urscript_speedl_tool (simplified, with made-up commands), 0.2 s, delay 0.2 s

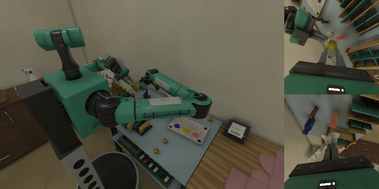R -43 538 880, -43 77 47, -43 28 -86, 3. L -122 481 889, 57 82 12, -82 56 9, 28. Base. Camera 772, -3 56 83, 100 6 0

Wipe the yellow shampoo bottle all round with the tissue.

right: speedl(in_tool([-0.050, -0.001, -0.021, 0.00, 0.00, 0.00]), a=5)
right: rq_move(246)
left: speedl(in_tool([0.000, 0.000, 0.000, 0.02, 0.00, 0.07]), a=5)
left: rq_move(255)
set_base([0.000, 0.000, 0.00])
